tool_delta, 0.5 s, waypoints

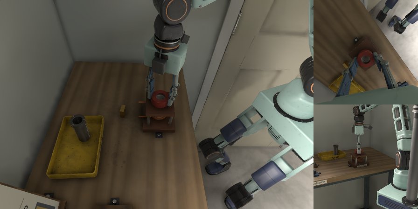R 41 442 418, 0 100 0, 92 0 -40, 55. Camera 561, 5 76 65, 100 -6 0

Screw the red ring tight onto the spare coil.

R501502502500500576494
